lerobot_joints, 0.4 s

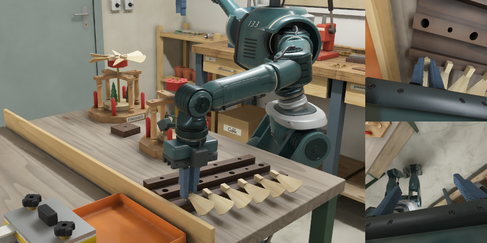R joints 160 66 -119 110 -52 115 -134, 304 -325 360, 0 0 -100, 0 -100 0, 110. L joints 88 71 -96 49 -83 82 -91, 447 641 50, 3 -2 -100, -93 -36 -2, 11. Torso joints 363. Base. Camera 607 1489 500, -16 -93 -32, -99 17 1
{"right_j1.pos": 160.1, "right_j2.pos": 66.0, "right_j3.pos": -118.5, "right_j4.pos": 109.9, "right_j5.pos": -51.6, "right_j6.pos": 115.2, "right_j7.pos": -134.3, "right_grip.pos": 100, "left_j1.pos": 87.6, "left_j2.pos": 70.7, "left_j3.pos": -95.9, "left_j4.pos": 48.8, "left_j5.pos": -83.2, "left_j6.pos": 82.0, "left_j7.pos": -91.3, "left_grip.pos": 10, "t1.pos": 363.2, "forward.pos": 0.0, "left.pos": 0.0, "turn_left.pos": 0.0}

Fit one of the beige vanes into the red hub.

{"right_j1.pos": 160.1, "right_j2.pos": 66.0, "right_j3.pos": -118.5, "right_j4.pos": 109.9, "right_j5.pos": -51.6, "right_j6.pos": 115.3, "right_j7.pos": -134.3, "right_grip.pos": 100, "left_j1.pos": 95.1, "left_j2.pos": 76.8, "left_j3.pos": -93.5, "left_j4.pos": 69.1, "left_j5.pos": -88.5, "left_j6.pos": 90.2, "left_j7.pos": -76.1, "left_grip.pos": 0, "t1.pos": 363.2, "forward.pos": 0.1, "left.pos": -0.2, "turn_left.pos": 0.0}
